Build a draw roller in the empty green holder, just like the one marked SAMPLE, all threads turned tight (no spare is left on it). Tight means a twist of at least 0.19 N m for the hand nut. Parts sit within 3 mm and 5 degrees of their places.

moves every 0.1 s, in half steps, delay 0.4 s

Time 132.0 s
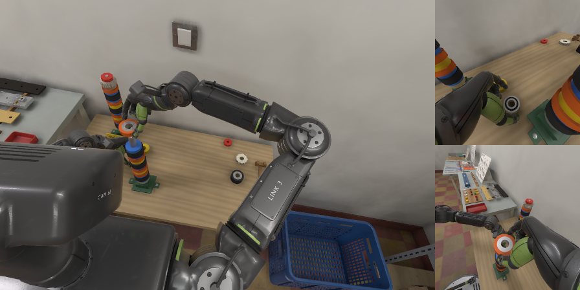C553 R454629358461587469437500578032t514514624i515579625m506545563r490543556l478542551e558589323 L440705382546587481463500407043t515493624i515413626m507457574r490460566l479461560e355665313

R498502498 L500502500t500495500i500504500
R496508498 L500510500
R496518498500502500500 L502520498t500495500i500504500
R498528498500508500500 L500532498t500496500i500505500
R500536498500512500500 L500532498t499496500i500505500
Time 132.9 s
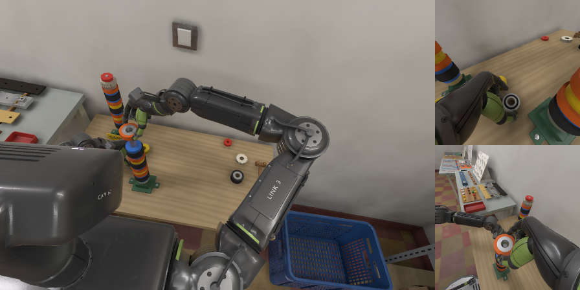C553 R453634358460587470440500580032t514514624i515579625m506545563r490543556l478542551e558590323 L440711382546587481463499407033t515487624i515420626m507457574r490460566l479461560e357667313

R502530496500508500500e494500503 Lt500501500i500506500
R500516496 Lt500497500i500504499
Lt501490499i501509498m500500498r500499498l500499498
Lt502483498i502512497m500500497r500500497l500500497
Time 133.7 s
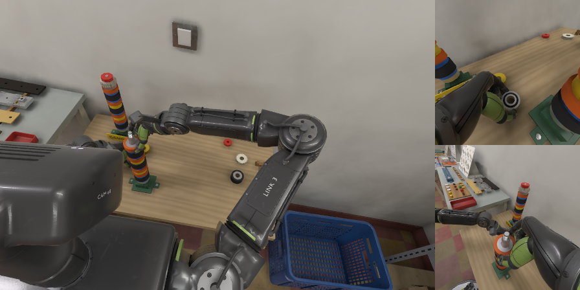C553 R453648358457587475450500587032t514514624i515579625m506545563r490543556l478542551e557589323 L440713382546587481463500407026t515484624i515428625m507457573r490460565l479461558e357668312

Lm500500497r500500497l500500498
hold
Lm500500497r499500497l500499498
hold
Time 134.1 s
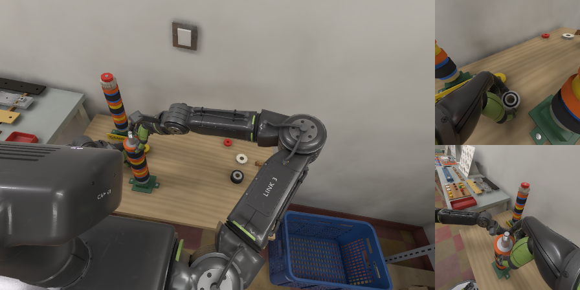C553 R453648358457587475450500587032t514514624i515579625m506545563r490543556l478542551e557589323 L440713382546587481463500407025t515482624i515427625m507457569r491460561l479460555e357668312

hold
Rt501508499i501492499 Lm500499498r500499499l500499498
Rt499500500i500499500 L500496498
Rt500498500i500502500 L500486498
R502498498t500496500i500504500 L500470498500498500500m500499499r500498499
R512498503t500490500i500510500m500499503r500499502l500499501 L498446498500496500500
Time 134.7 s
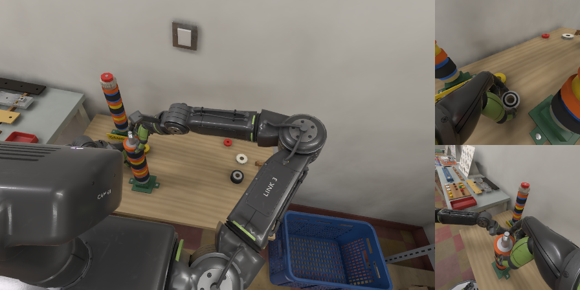C553 R453648358457587475450500587032t514514624i515579625m506545563r490543556l478542551e557589323 L440713382546587481463500407025t515482624i515427625m507457565r490460558l479459552e357668312

R525498512t500490500i500510500m500499506r500497504l501497503 L496422496500494500500
R548500522500502500500t500493500r500499505l500498504 L492404495500492500500
R570504532500504500500t501498500m500500506r500499503l501499506 L489396493500488500500
R585512537500506500500i501500500m500500506r500500502 L487392491500486500500
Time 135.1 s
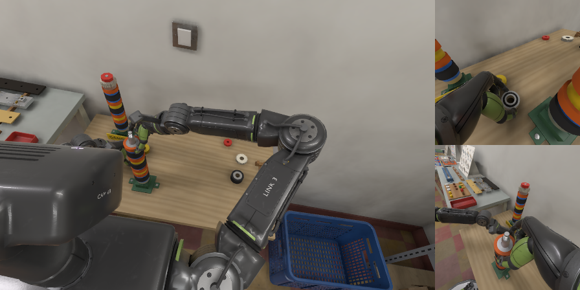C553 R453648358457587475450500587037t514511624i515582625m506545563r490543556l478542551e557589323 L440709382546587481464499407026t515482624i514427625m507455563r490458557l478459551e357667312

R593520540500506500500i500499500r500500502l501500504e553538464 L487392487500486500500
R595530538500508500500r500500502l500500502e547536464 L487394487500486500500
R596540534500512500500m500500501r500500502e543538463 L485394485500486500500
R592546530500514500500r500500502l500500501e539536463 L485394483500484500500
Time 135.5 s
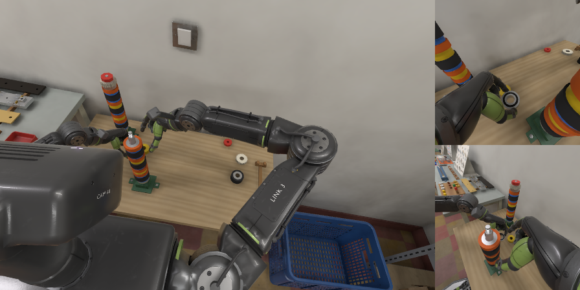C553 R465649364457587476452500588050t515503624i515591625m506544570r490541561l478540556e564593320 L438689381548587485471500404026t515482624i514427625m507455562r490458556l478459551e352662313

R590550530500514500500r500500502e533536467 L487394483500484500500
R588552527500514500500r500500502e529534468 L490394481498484500500
R588556525502514500500 L492394479498484500500
R588558525502516500500r500499501 L498394474500484500500t500485498r499499499
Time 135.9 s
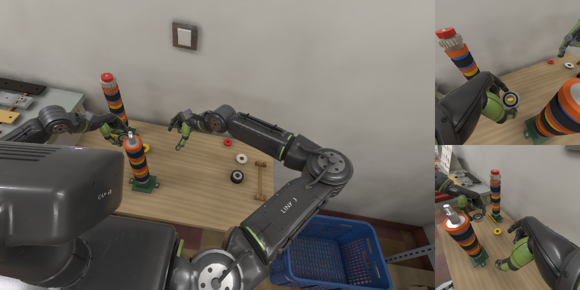C553 R485657372455587479459501591049t515503624i515590625m506544574r490541563l478540559e574601312 L434666378549587491482500402026t515482624i514427625m507455562r490458556l478459551e348654316

R586558525500516500500 L506398470500484500500
R584556525500516500500 L517412463500484500500
R584556525500516500500 L532430458500484500500e538450555
R586558523500516498500 L548452456500486500500e540442553
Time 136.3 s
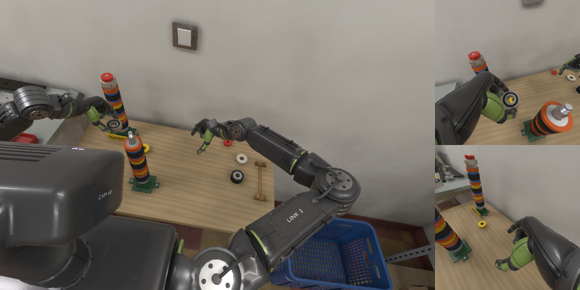C553 R504669378453587484469500595049t515503624i515590625m506544574r490541565l478540559e580609305 L432644374550587498495500400026t515482624i514427625m507455562r490458556l478459551e348646322

R586558525500516498500 L558474453500488502500e540436549
R584558525500514500500 L558494455498492502500e537440539
R582556525502514500500 L553506462498494500500e534452531
R580558525502514500500 L538510473e522470520
